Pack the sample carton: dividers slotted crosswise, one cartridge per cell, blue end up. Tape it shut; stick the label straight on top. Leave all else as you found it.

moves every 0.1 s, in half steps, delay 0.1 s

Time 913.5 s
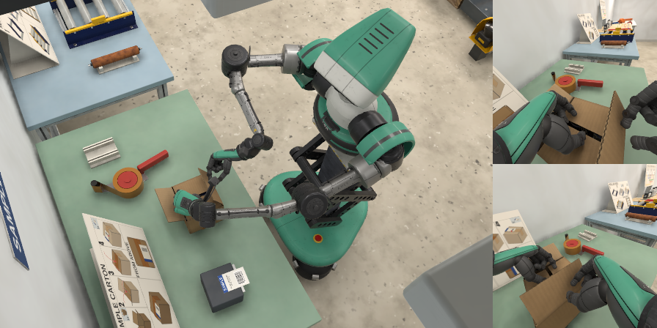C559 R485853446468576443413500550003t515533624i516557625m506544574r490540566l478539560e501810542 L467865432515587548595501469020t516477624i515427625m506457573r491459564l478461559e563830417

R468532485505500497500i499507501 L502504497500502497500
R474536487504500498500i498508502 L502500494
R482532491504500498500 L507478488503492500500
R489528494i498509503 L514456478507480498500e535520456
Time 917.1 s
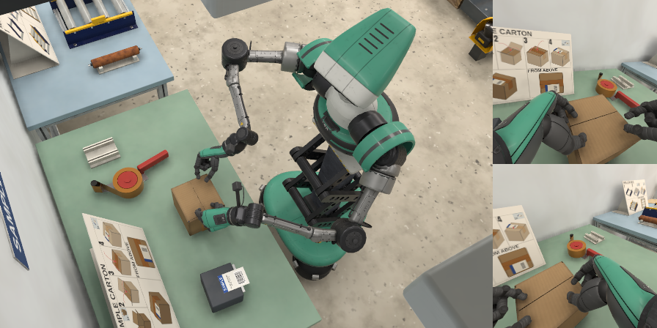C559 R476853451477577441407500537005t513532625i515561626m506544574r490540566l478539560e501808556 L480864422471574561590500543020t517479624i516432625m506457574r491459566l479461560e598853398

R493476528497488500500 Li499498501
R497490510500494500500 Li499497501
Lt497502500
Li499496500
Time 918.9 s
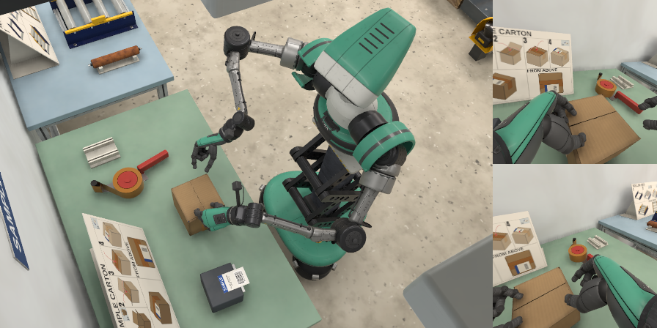C559 R475849456481577439405500530032t515516627i516579629m505548599r490538582l480536569e502807562 L480864422471574561590500543023t515479624i515426625m506457574r491459566l479461560e597853398

Rt500478496i505520496m500543516r498563528l491566526
Ri503511497m501520502l492552505
Rm500512499r501517498l499524494 Lt495505500
Rr501506498l501508496
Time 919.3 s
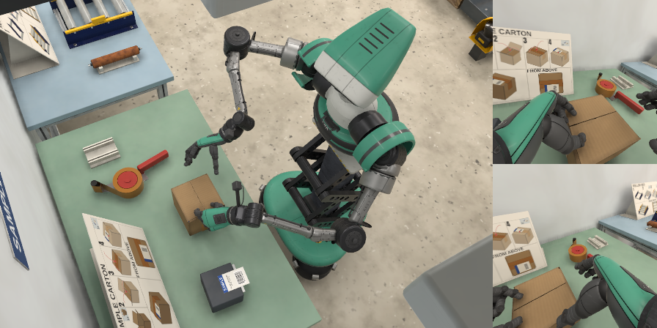C559 R475849456481577439405500530095t515490624i520601626m504598626r487601623l471596607e502807562 L480864422471574561590500543023t515479624i515426625m506457574r491459566l479461560e597853398

hold
Rm500502500e499520504 Li500499500
Rr500501500e500550500
Re502572501
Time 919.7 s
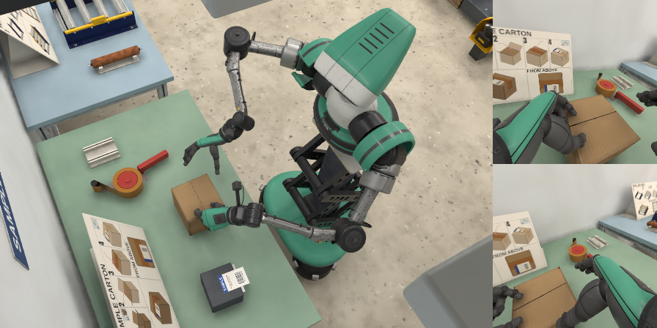C559 R475849456481577439405500530096t515488623i521603625m504606625r488606621l472604602e502808562 L480864422471574561590500543023t515479624i515426625m506457574r491459566l479461560e597853398

Re506578499 Li499500501
R501500498e509580495 Lt494505500
Re513580490
Re517580488
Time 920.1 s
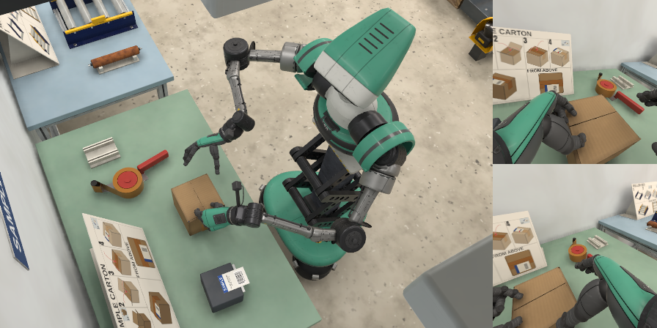C559 R475848456481577439405500530096t515488623i521603625m504607625r488607621l472604602e504827562 L480864422470574561590500543023t515480624i515427626m506457574r491459566l479461560e597853398

Re521580483
Re526580480 Li500499500
R500502497e530580475
Re536578470 Li500499499
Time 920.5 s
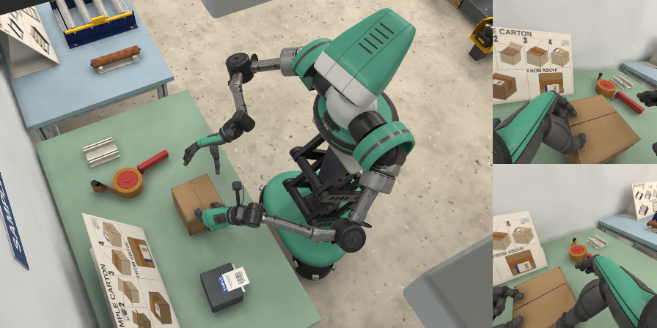C559 R475849456481577439405500530096t515488623i521603625m504607625r488607621l472604602e509843558 L480864422470574561590500543023t515480624i515427626m506457574r491459566l479461560e597854397

Re543578465
Re547576460
R501500498e553572455 L500512500
Re550560456
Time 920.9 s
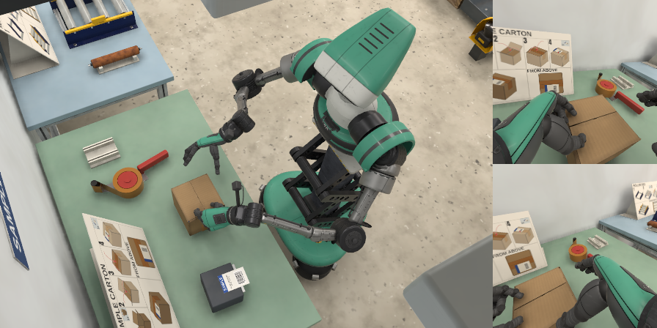C559 R475849456481577439405500530096t515488623i521603625m504607625r488607621l472604602e515855552 L480864422470574561590500543023t515480624i515426625m506457574r491459566l479461560e597853398

Lt494505501
R498502499 Li500500501
hold
Lt494505500
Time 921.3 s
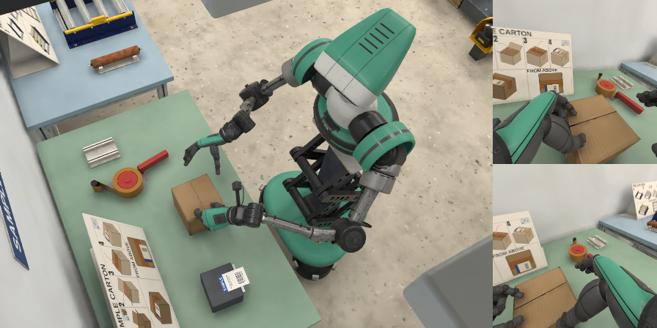C559 R475849456481577439405500530096t515488623i521603625m504607625r488607621l472604602e522862547 L480864422470574561590500543023t515480625i515427625m506457574r491459566l479461560e597853398

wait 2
Li499500500
hold
R497500500t500506501i500499500m500498500r500498500l500499501
R470512509501510498500t500513502i500493501m500492500r500492500l500495503 Li499500499
R433528521502524497500t500516501i500490500m500488500r500488500l501492504
R409538528505534497500t500513500m500488500r500488500l501492504 Lt494505499
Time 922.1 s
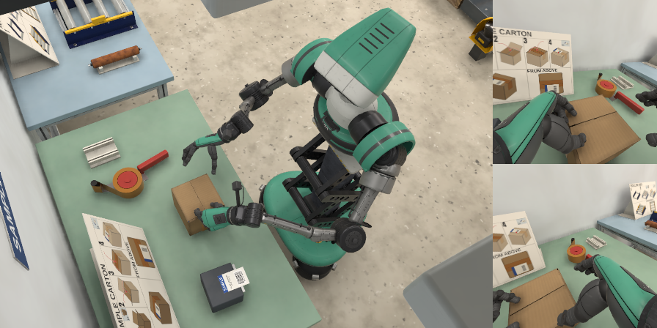C559 R469851458477577441407501537082t515500625i520595627m504599625r488599622l472599605e521862546 L480864422470574561590500543023t515480625i515427625m506457574r491459566l479461560e597853398

R404540529505536497500t500511500i501496498m500488500r500488500l501491504
R405540530504536498500i501494499m500488500r500488500l500491503
R404540531504536498500t500507500i500489500m500488500r500488500l500489502
R404540531505536497500i500499500m500501500r500497500l500496500
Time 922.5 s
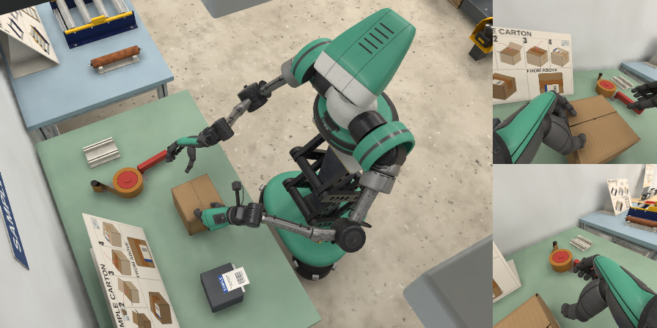C559 R449859465466580451419501558058t515511624i521586625m504583625r488583622l473586610e520860543 L480864422470574561590500543024t515480624i515427625m506457574r491459566l479461560e597853398

R404538529505536497500t500510499i500499500m500502500r500499500l500498500 Li500500501
R404538529507538498500t500501500i500496500m500497500r500498500l500498500
R404538529506538499500t500499500i500495500m500495500
R402538530504536498500i500495500m500495500
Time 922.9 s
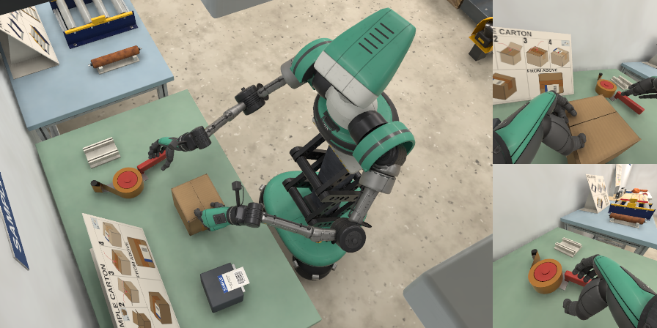C559 R429867471457583463436501577051t515515624i521582625m504581625r488581622l473583609e516854534 L480864422470574561590500544023t515480624i515427626m506457574r491459566l479461560e597853398

R404538529504536498500t500504500i500499500m500500499 Lt494504501
R434526519504526498500t500499500i500498500m500499500
R471510508t500499500i500499500
Li500499500
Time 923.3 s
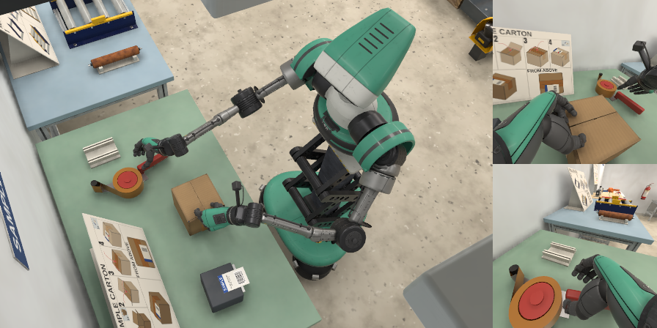C559 R416873476453584473450500587049t515515624i521579625m504580625r488580622l473582609e513844524 L480864422470574561590500543023t515480625i515427626m506457574r491459566l479461560e597853398

hold
Lt494504500
hold
R500502500
R499502504 L498512503 B500500501
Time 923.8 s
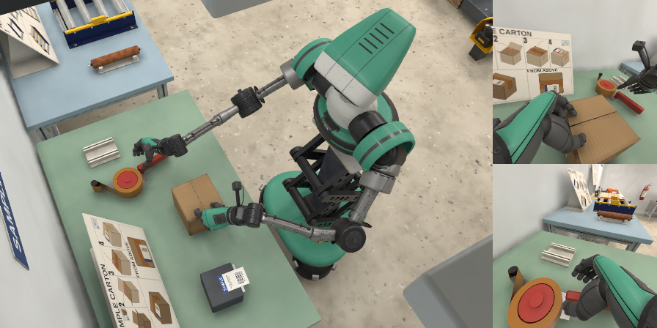C559 R416873476453584473450500587050t515515624i521579625m504580625r488580622l473582609e513844524 L480864422471574561590500543023t515480625i515427626m506457574r491459566l479461560e597853398

R499500512500502500500 L495512509498502499500 B500501503
R496500518 L493512515498504499500 B501502505
R495500526500504500500 L488514521498504499500 B501502508
R494500533500504500500e495508529 L486514527498504499500t495505499i500500499 B502503510
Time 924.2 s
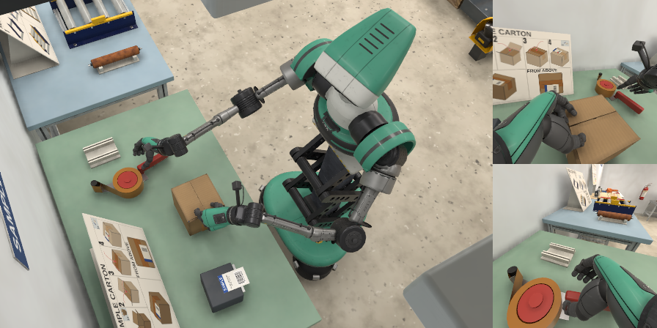C559 R416873476453584473450500587050t515515624i521579625m504580625r488580622l473582609e513846525 L480864422471574561590500543023t515480625i515427626m506457574r491459566l479461560e597853398

R493502543500506500500 L484514533498506499500 B502504513
R494502552500506500500 L481512539498506499500 B502505515
R494502555500506500500 L477512543498508499500i499500500 B502505517
R492500564500508500500 L477512549498508499500 B502506518
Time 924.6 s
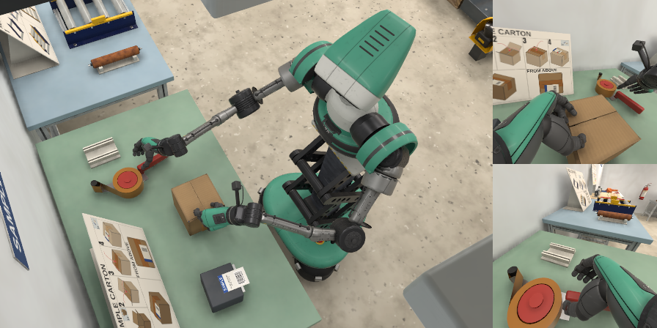C559 R416873476453584473451500587050t515515624i521579625m504580625r488580622l473582609e512848526 L480864422471574561590500543024t515480624i516427625m506457574r491459566l479461560e597854398

R490498569500508500500 L475512553500508500500t495503501i499500501 B502506520
R490500574501508499500 L473512557500508500500 B502506522
R489500577500510500500 L473512559499510499500 B503507524
R489502581500510500500 L469512562499510499500 B503507524
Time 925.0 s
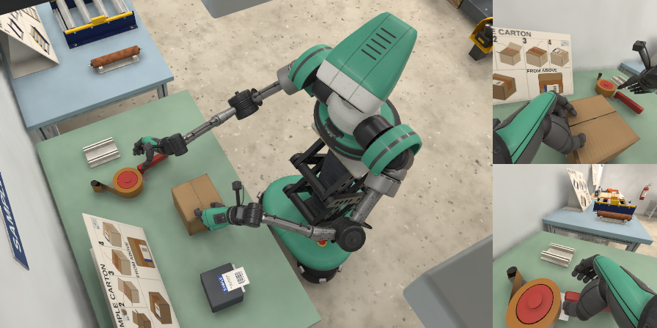C559 R416873476453584473450500587050t515515624i521579625m504580625r488580622l473582609e510852527 L480864422471574561590501543023t515479624i515426626m506457574r491459566l479461560e597853398

R490502581500510500500e497510557 L468512564499510499500e465494521 B503508525
R490500585500510500500 L468512565499510499500 B503508525
R489500585500510500500 L470512567499510499500 B504508526
R489500583501510499500 L470514565499510499500 B504507525
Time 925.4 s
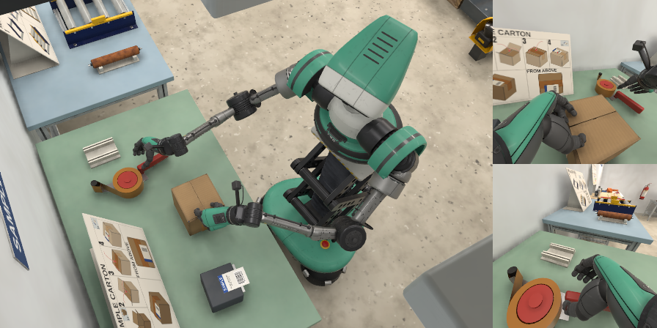C559 R416873476453584472450500587050t515515624i521579625m504580625r488580622l473582609e509854528 L480864422471574561590500543023t515480625i515427626m506457574r491459566l479461560e597852398

R487500583502510499500 L469512565499510498500 B503507525
R489500583500510500500 L469512563499510498500 B503507525
R492500579500510500500 L471512562500510500500 B503507524
R491500576500510500500e501498550 L472512558500508500500 B503507523
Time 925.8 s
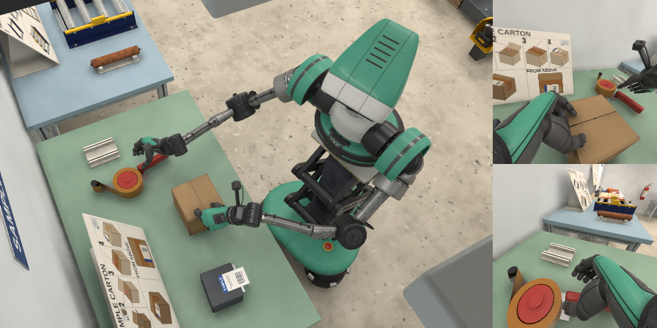C559 R416873476453584472450500587050t515515624i521579625m504580625r488580622l473582609e508855527 L480864422471574561590500543023t515480625i515427626m506457574r491459566l479461560e598850400

R490502570502508499500 L473514553499508498500 B502507521
R491500566500508500500 L475512551499508498500 B502506520
R492500557500508500500 L478512545499508498500 B502505518
R492500552500506500500 L481512540499506498500 B502505516
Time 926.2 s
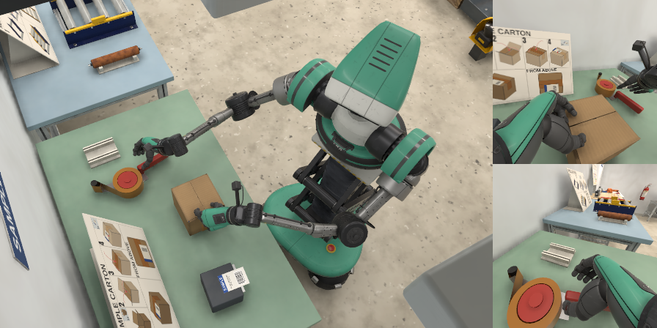C559 R416873476453584473450500587050t515515624i521579625m504580625r488580622l473582609e508855528 L480864422471574561590500543023t515479625i515427626m506457574r491459566l479461560e598849401

R492500546502506499500 L483512536497504499500t496504499 B502505514
R494500538 L485512529497504499500 B502504511
R497498528500504500500 L490512521499504498500 B501502509
R497502521 L492512514t495504500 B501502507
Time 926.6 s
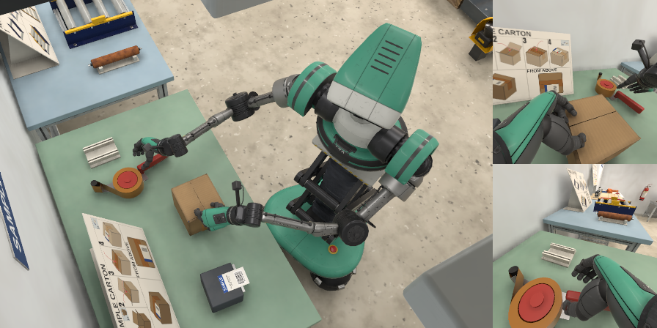C559 R416873476453584473450500587050t515515624i521579625m504580625r488580622l473582609e508855527 L480864422471574561590500543023t515480624i515427626m506457574r491459566l479461560e599848402

R497502514500502500500 L495510510i500500499
R499500506 B500501502
Lt495503501
hold
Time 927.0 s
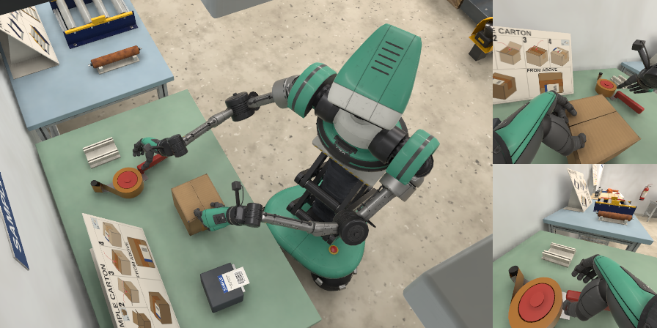C559 R416873475453584473450500587050t515515624i521579625m504580625r488580622l473582609e508855527 L480864422471574561590500543023t515480624i515426625m506457574r491459566l479461560e599848402

hold
hold
L500500500500500500500 E498500
Li499501501 E481497
E451493
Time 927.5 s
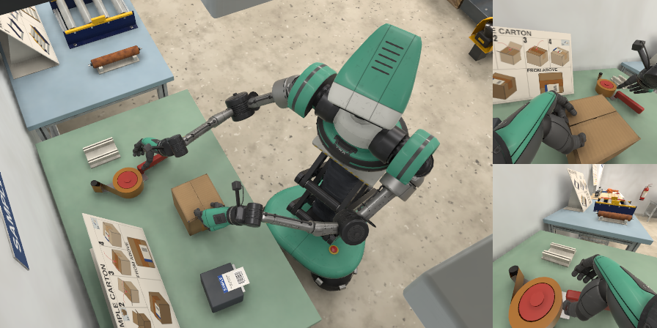C559 R416873475453584473450500587050t515515624i521579625m504580625r488580622l473582609e508855527 L480864422471574561590500543023t515480624i515426625m506457574r491459566l479461560e599848402

E415487
E384483
E365480
E361479
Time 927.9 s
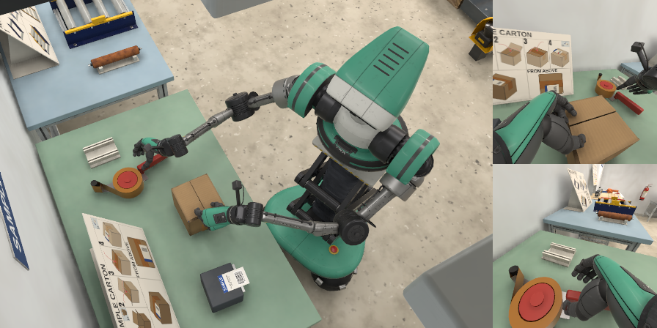C559 R416873475453584473450500587050t515515624i521579625m504580625r488580622l473582609e508855527 L480863422470574561590500544024t514480625i515426626m506457574r491459566l479461560e599848402

Lt498502500 E373481
E400485
E437491
hold
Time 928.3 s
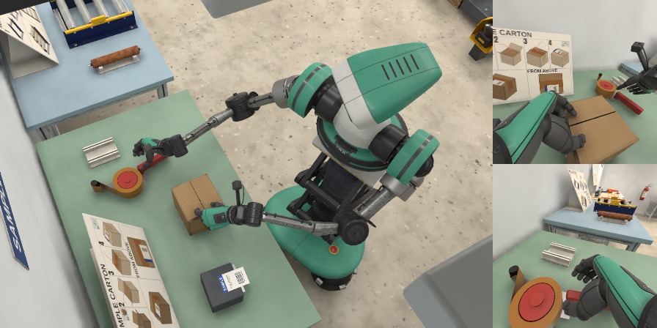C559 R416873475453584473450500587050t515515624i521579625m504580625r488580622l473582609e508855527 L480863422470574561590500544024t514480625i515427626m506457574r491459566l479461560e599848402

Lt499502500
hold
hold
Li500501499
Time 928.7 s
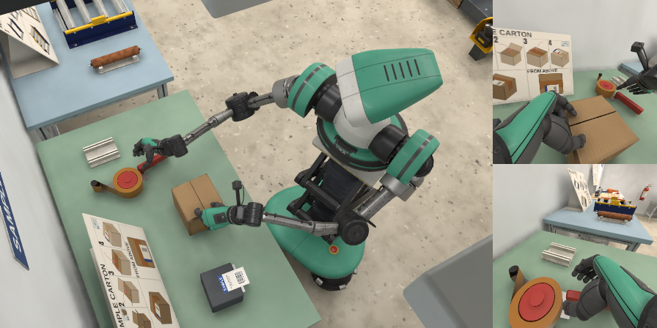C559 R416873475453584473450500587050t515515624i521579625m504580625r488580622l473582609e508855527 L480863422470574561590500543024t514480625i515427626m506457574r491459566l479461560e599848402

hold
R500502500 Lt499501500
R498520500 L500510500t500501500
R498542502 L500514500e503496494
R498552500500502500500 L498516500e503494490
R498548500 L498516500t499501500e503492490
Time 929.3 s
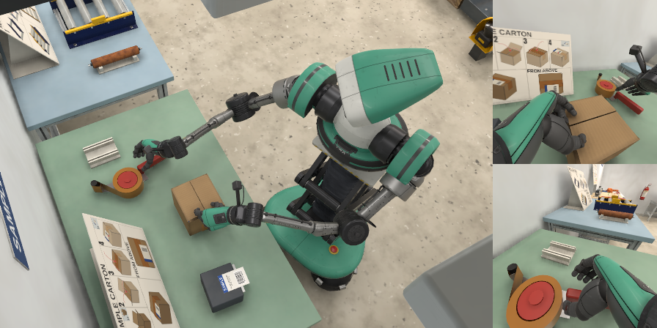C559 R416877475453584473450500587050t515515624i521579625m504580625r488580622l473582609e509856527 L480864422470574561590500543024t515480624i515426625m506457574r491459566l479461560e599847402

R498546500 Li500501501
R498540500 Lt498500500
R500526500
Lt496500500
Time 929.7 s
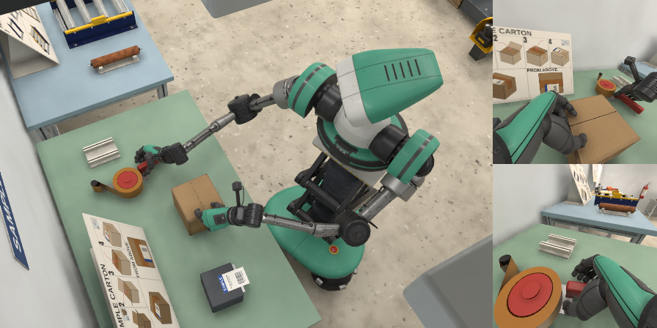C559 R415887475453584473451500587050t515515624i521579625m504580625r488580622l473582609e511858526 L480864422470573561590500544024t517481624i515427626m506457574r491459566l479461560e600846400

Li499500500
Lt496499500
hold
Rt500505500i500495500m500495500r500495500l500496500 Lt495499500
hold
Ri500495500m500495500r500495500l500496500 Lt495499499
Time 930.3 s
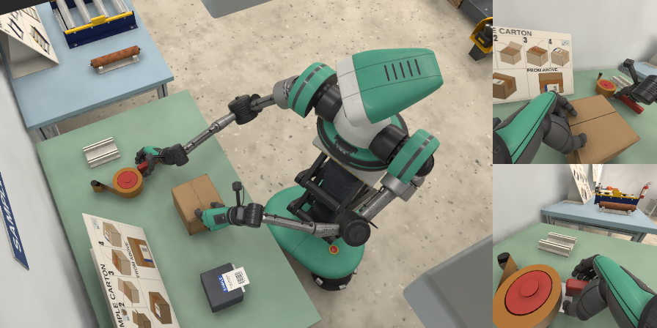C559 R416887475453584473451500587045t515517624i521577626m504577625r488577622l473580609e511858527 L480864422470573561590500544023t516480625i515427626m506457574r491459566l479461560e600846400

Rt500504500i500495500m500495500r500495500l500496500 Li500500499
Ri500494500m500495500r500495500
Rt500504500i500494500m500495500r500495500l500496500 Lt495498500
Rt500504500i500494500m500495500r500495500l500496500 Lt494498500
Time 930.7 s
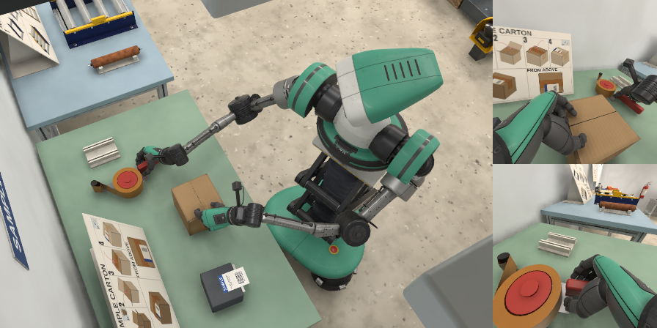C559 R415887475453584473451500587035t515521624i521571626m504571625r488572622l473576609e511858527 L480864422470573561590500544024t516480624i515427625m506457574r491459566l479461560e600846400

Rt500504500i500494500m500495500r500495500l500496500
Rt500504500i500494500m500495500r499500500l500496500 Li499500501
R498502500t500504500i500494500m500495500r500501500l500495500
Rt500504500i500494500m500494500l500495500
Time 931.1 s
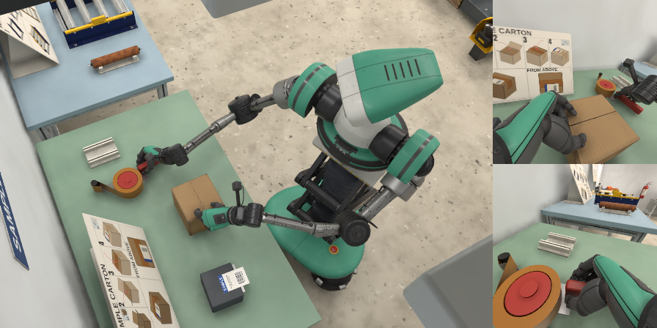C559 R415887475453584473451500587024t515526624i521563626m504565626r488567622l472571609e511858527 L480864422470573561590500544023t516480624i515427625m506457574r491459566l479461560e599846400

Rt500504500i500498500m500500499l500495500
Rt501511497i500494497m500497498r500498499l500491500 Lt494498499
Rt502522492i499489495m500495497r500497499l500495500
Rt503531487i499484493m500492497r500496499l501497499
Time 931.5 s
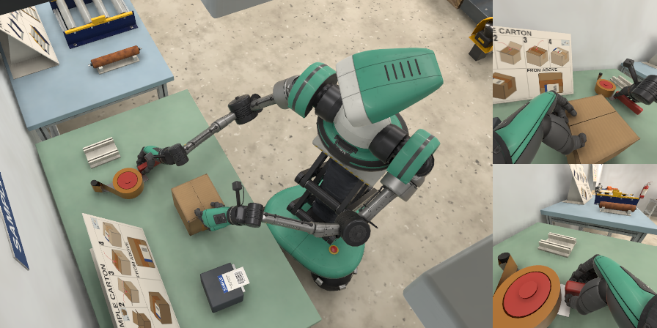C559 R415887475453584473451500587019t515527625i521560626m504563625r488568622l472565610e511858527 L480864422470573561590500544023t516480624i515427626m506457574r491459566l479461560e600846400

Rt503530488i499484494l501497499 Lt494498500i501500500
R498494500m501493498r500498500
R498482500i500483494r500498500l501498500
R498464500
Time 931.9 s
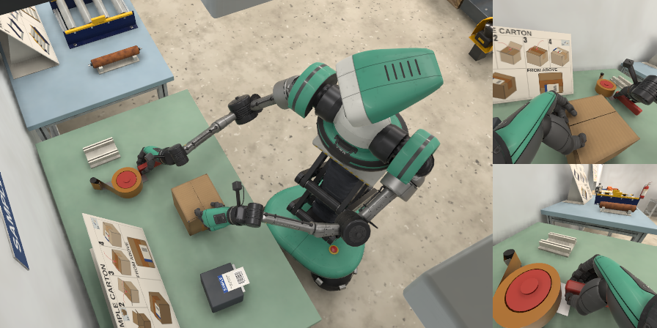C559 R416887475453584473451500587017t516529624i520560625m504562625r488564621l472563609e510858526 L480864422470573561590500544023t516480624i515427626m506457574r491459566l479461560e600846400

R498444500t502529488r500498500 Li499500500
R500428500 Lt494497499
R500416500
R498412504500492498500e481472512
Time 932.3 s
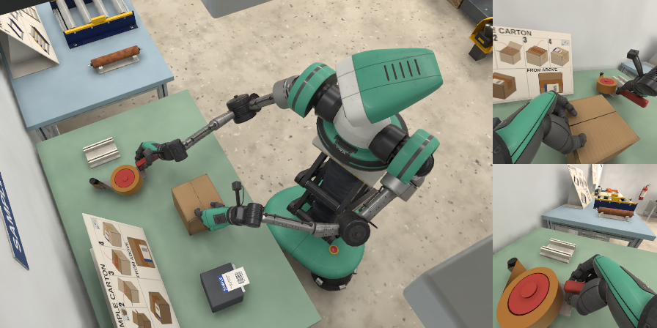C559 R416876475453584474451500587016t515529624i522559625m504561625r488563621l473562610e508855526 L480864422470573561590500543023t515480624i515427626m506457574r491459566l479461560e599846400

R495414514500476496500t503530488r500497499l500498499e481466532
R492418521501464492500e485464547
R494420523503460492500
R496420524502460496500
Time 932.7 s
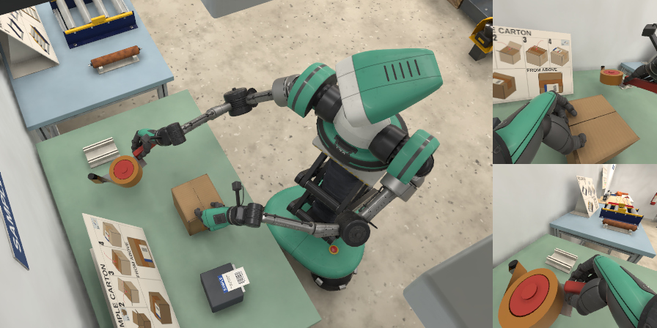C559 R415859478461586468437501577016t515529624i522559625m504561625r488563621l472562609e504848533 L480864422471573561590500543023t515480624i515427626m506457574r491459566l479461560e599846400

R499422524502458498500 Lt495497500
R499424524502458500500t504530488l501500500 Li500499499
R501428524504458500500
R501432526504460502500
